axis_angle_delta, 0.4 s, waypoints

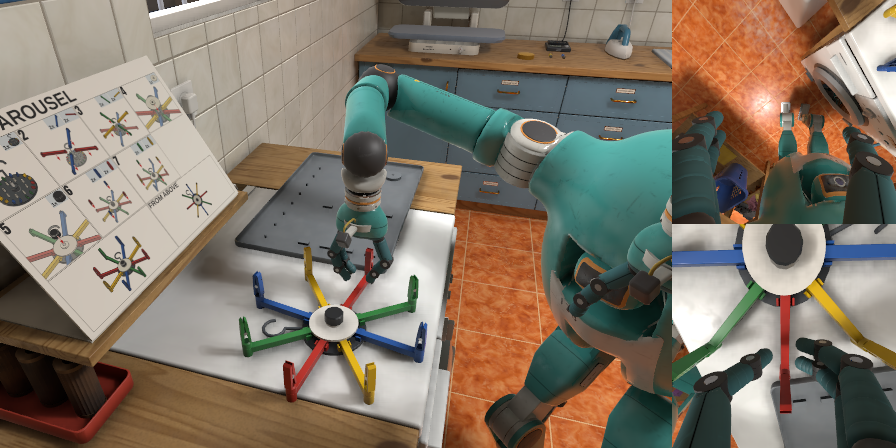R 426 -286 55, 1 -1 -100, 58 -82 1, 24, tips 0 -21 145, 12 21 146, -12 20 146. L 346 136 206, 0 0 -100, 0 -100 0, 126, tips 0 75 145, 12 -74 147, -12 -74 147. Base. Camera 807 272 589, -43 -73 -54, -86 51 -1

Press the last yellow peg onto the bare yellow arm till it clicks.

right position: -0.4 -0.8 -0.9; rotation: -0.54 0.79 -0.30 0.4; gripper: 2.5; thumb: 0.0 0.0 0.0; index: 0.0 0.0 0.0; middle: 0.0 0.0 0.0
left position: 0.0 0.0 0.0
base: 0.0 0.0 0.0
